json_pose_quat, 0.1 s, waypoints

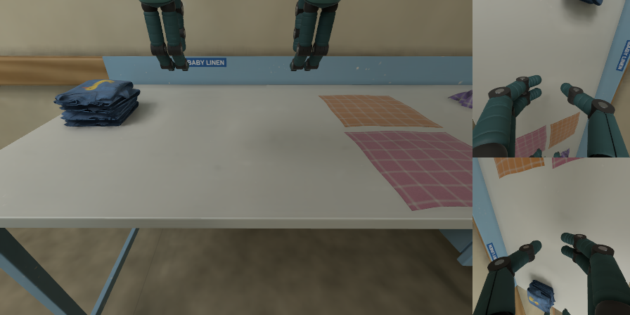R 597 -108 1000, 47 -2 -88, -88 1 -47, 30, tips 0 -24 146, 12 23 147, -12 23 147. L 595 98 1001, 48 0 -88, 88 0 48, 30, tips 0 24 145, 12 -23 147, -12 -23 147. Base. Head 0 34. Camera 196 0 1058, 83 0 -56, 0 -100 0
{"right": {"position": [0.597, -0.108, 1.000], "rotation": [0.167, -0.682, 0.689, -0.180], "gripper": 0.030, "thumb": [0.000, -0.024, 0.146], "index": [0.012, 0.023, 0.147], "middle": [-0.012, 0.023, 0.147]}, "left": {"position": [0.595, 0.098, 1.001], "rotation": [0.173, 0.687, 0.684, 0.174], "gripper": 0.030, "thumb": [0.000, 0.024, 0.145], "index": [0.012, -0.023, 0.147], "middle": [-0.012, -0.023, 0.147]}, "base": [0.000, 0.000, 0.000], "head": [0.001, 0.599]}

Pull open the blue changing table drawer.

{"right": {"position": [0.598, -0.109, 0.999], "rotation": [0.168, -0.680, 0.690, -0.181], "middle": [-0.012, 0.024, 0.147]}, "left": {"position": [0.596, 0.098, 1.001], "index": [0.012, -0.024, 0.147], "middle": [-0.012, -0.024, 0.147]}, "base": [-0.004, -0.018, -0.001], "head": [0.001, 0.597]}
